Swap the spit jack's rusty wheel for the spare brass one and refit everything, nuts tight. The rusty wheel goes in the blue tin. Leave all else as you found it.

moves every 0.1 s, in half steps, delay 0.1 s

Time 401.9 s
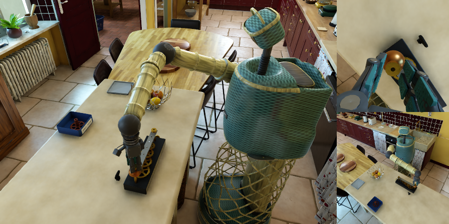C538 R463717434500600500445500583037e495638548

R500500500500406500500e496508502
R502498500502406502500
R502500500502402502500
R500502500500398500500
R498502500500398500500
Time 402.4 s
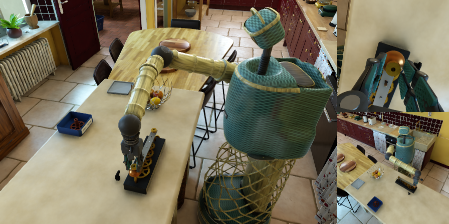C538 R463717434500600500400500505037e492643550

R500500500500396500500
R502498500502396500500
R502500500502398500500
R500500498500398500500
R500500498500396500500
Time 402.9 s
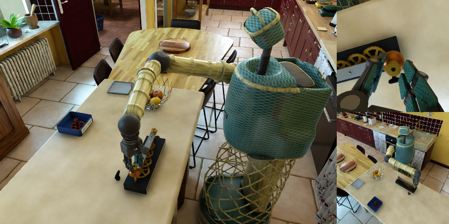C538 R463717434500600500440500420037e489651551

R500500500500396502500
R502500500500396502500
R502502500502396500500
R500500500502396500500
R500500500500398500500
